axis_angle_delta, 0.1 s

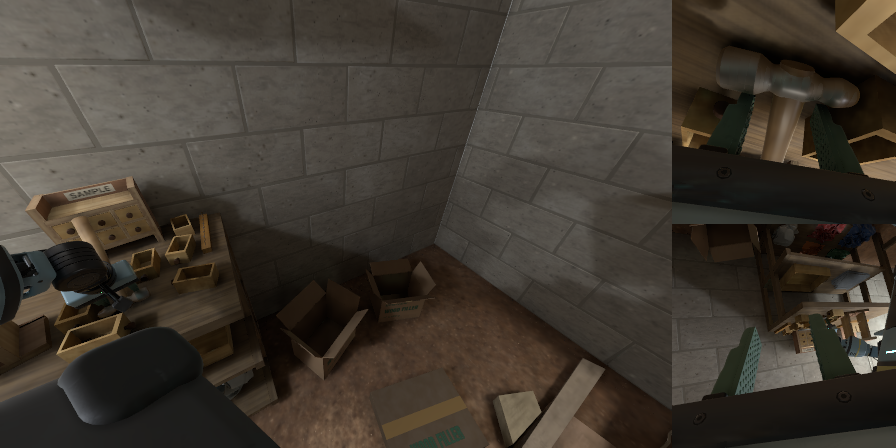R 469 -379 1099, -6 76 -64, -100 -8 1, 44. L 222 721 851, 13 49 -86, -98 22 -2, 50. Base. Head 31 34. Camera 188 46 1332, 71 42 -57, 51 -86 0

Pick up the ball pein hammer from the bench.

right position: 0.0 0.0 -0.1
left position: 0.0 0.0 0.0; rotation: -0.17 0.94 0.28 0.1; gripper: 1.0
base: 0.0 0.0 0.0
head: -0.1 0.0
